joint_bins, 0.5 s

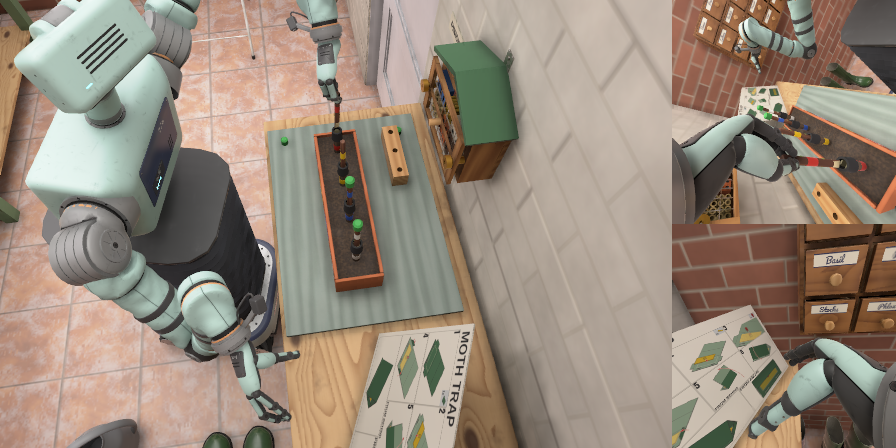R joints 32 17 23 144 52 -163 148, 429 -411 1044, 75 -2 -66, -4 -100 -2, 81, tips 13 -10 103, 18 89 104, 3 90 105. L joints 140 88 -124 119 -53 46 106, 447 189 1079, 28 -2 -96, -3 100 -3, 2, tips 14 -32 104, 20 -44 104, 5 -48 106. Torso joints 217. Base. Camera 531 -505 1857, -6 44 -90, 99 10 -2

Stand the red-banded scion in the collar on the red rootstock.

128 128 128 128 128 128 128 255 128 128 128 128 128 128 128 128 128 127 129 128 128 129 128 128 0 127 132 129 128 126 129 128 127 129 128 128 128 128
